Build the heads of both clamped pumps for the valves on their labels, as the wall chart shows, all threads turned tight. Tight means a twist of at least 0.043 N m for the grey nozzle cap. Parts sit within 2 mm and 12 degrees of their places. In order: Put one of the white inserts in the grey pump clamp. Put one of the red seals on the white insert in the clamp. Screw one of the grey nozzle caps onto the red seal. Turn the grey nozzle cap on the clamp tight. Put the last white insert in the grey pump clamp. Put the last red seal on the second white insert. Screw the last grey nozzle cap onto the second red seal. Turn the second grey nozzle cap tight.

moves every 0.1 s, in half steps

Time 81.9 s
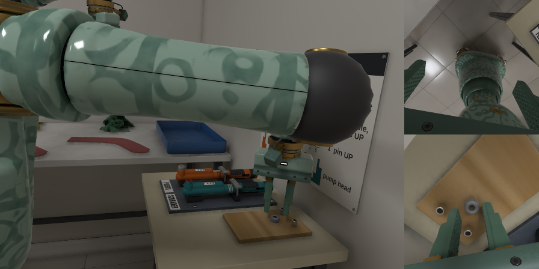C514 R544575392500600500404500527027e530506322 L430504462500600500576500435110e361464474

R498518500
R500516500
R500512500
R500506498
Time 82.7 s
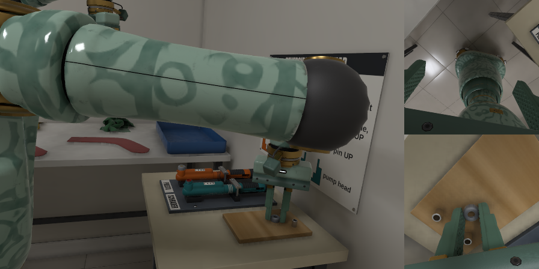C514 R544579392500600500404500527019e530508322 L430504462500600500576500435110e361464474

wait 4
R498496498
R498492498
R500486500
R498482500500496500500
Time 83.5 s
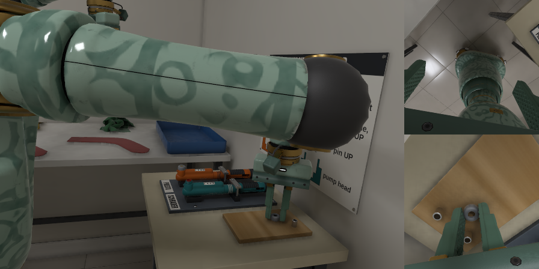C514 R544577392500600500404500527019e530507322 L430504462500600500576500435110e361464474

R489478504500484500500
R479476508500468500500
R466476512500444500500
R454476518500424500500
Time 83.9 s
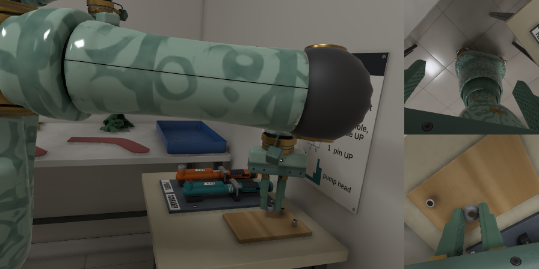C514 R540573393500600500400500502019e530504323 L430504462500600500576500435110e361464474

R447478520500410500500
R441478523500400500500
R439478523500396500500
R437478523500396500500
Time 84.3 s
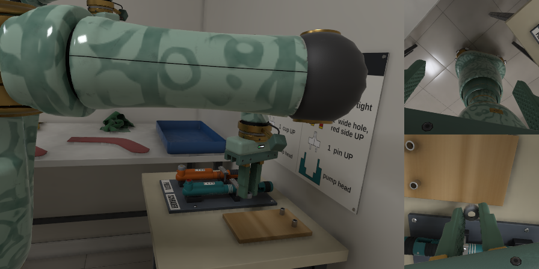C514 R529569398500600500418500443019e530501327 L430504462500600500576500435110e361464474

R437476523500396500500
R439478523500398500500
R439480525500396500500
R437484525500396500500
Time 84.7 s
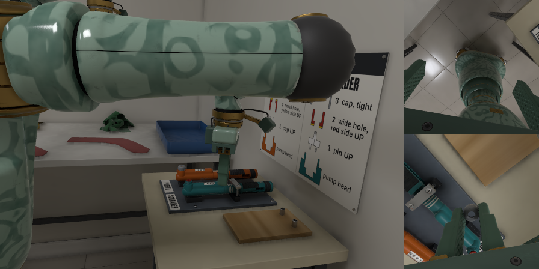C514 R514564404500600500492500400019e529496334 L430504462500600500576500435110e361464474

R437488523500396500500
R439494523500400500500
R447498520500410500500
R453502519500422500500
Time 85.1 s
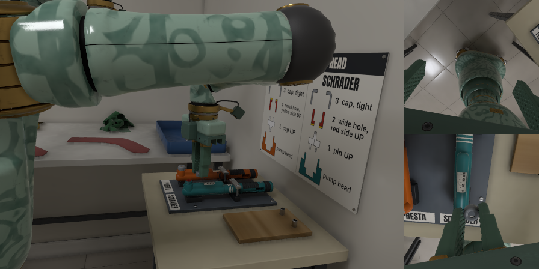C514 R502562409500600500561500421019e528492343 L430504462500600500576500435110e361464474

R468504512500446500500
R479504508500466500500
R491502504500484500500
hold
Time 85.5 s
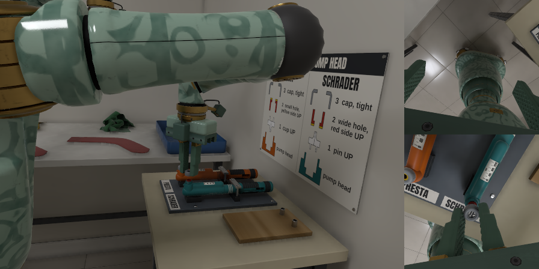C514 R496563411500600500582500442019e526492347 L430504462500600500576500435110e361464474

R500498498
hold
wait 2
R500506500
R502514500
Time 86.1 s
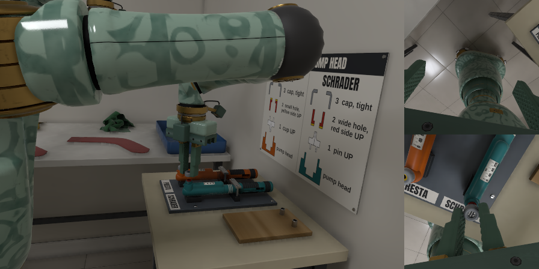C514 R497564411500600500581500442019e526492347 L430504462500600500576500435110e361464474

R502514500
R500510500
R498506498
R498504498
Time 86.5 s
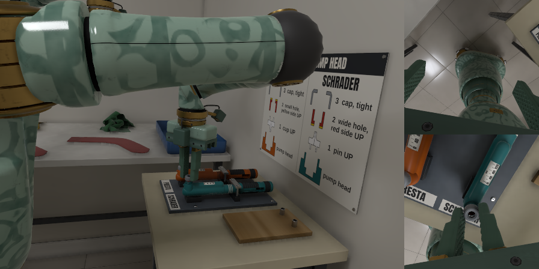C514 R497566411500600500581500442019e527493348 L430504462500600500576500435110e361464474

R500504500
R500504500
R500504500
R500506498
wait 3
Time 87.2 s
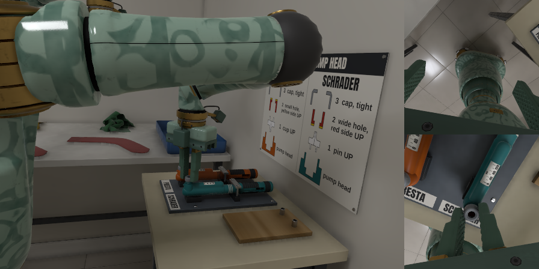C514 R497567411501600500581499442019e527494348 L430504462500600500576500435110e361464474

R500502498
R500498498
R500496498
hold
R498500498
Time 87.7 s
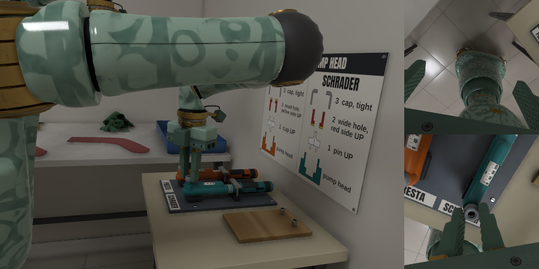C514 R497566411500600500581500442019e527493348 L430504462500600500576500435110e361464474

R498504500
R500504500
R500504500
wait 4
R500500500
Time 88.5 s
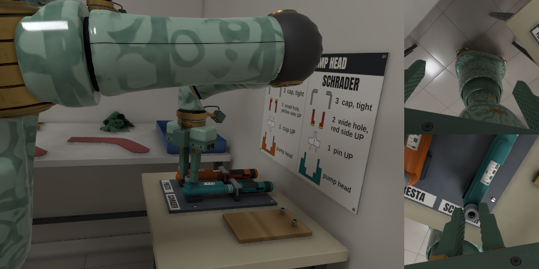C514 R497567411500600500581499442019e527494348 L430504462500600500576500435110e361464474

R500492500
R500484498
R500480498
R500482498
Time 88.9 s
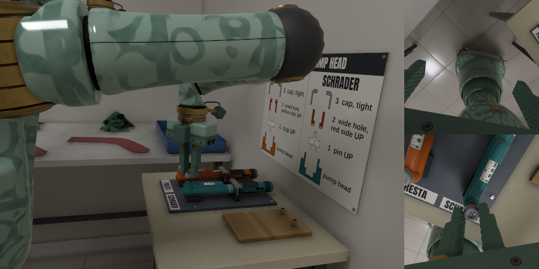C514 R497564411500600500581500442019e527492347 L430504462500600500576500435110e361464474

R500490500
R500496500
hold
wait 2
R500506500
